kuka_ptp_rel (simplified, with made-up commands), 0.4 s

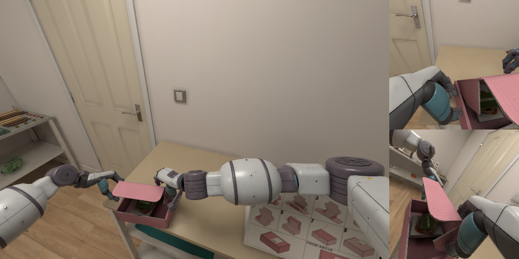R joints 80 39 -94 116 15 -47 67, 632 60 940, 25 19 -95, 76 56 32, 60, tips 21 18 153, 30 98 155, 6 99 155. L joints 48 54 -44 89 88 -55 13, 680 283 885, -29 -50 -82, -95 26 18, 33, tips 21 -30 153, 29 -83 154, 6 -85 154. Torso joints 541. Base. Camera 153 -13 1542, 85 -11 -52, -13 -99 0

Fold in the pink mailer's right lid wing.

R: PTP_REL {A1 7.73, A2 -3.37, A3 -2.01, A4 0.62, A5 18.11, A6 -11.23, A7 -1.25}
R: GRIP(59.1)
R: SET_thumb({thumb_x -0.1, thumb_y -2.2, thumb_z 0.2})
R: SET_index({index_x 0.8, index_y 1.3, index_z -0.3})
L: PTP_REL {A1 0.05, A2 -0.04, A3 -0.03, A4 -0.01, A5 -0.06, A6 -0.03, A7 0.07}
L: GRIP(34.1)
L: SET_index({index_x 0.4, index_y -2.6, index_z 0.5})
